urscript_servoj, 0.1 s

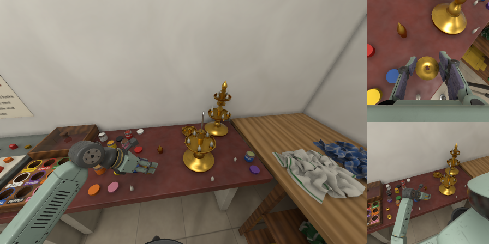R joints -85 73 72 131 74 78 13, 604 -8 101, 21 -60 -77, -87 -47 14, 51. Torso joints 599. Base. Camera 238 -32 566, 76 -30 -58, -36 -93 0
servoj([-1.4750, 1.2806, 1.2618, 2.2950, 1.2942, 1.3675, 0.2203])
rq_move(146)
set_torso([0.599])
set_base([0.000, 0.000, 0.0000])

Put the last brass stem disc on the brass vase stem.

servoj([-1.3951, 1.3673, 1.1503, 2.2889, 1.2113, 1.3653, 0.1163])
rq_move(168)
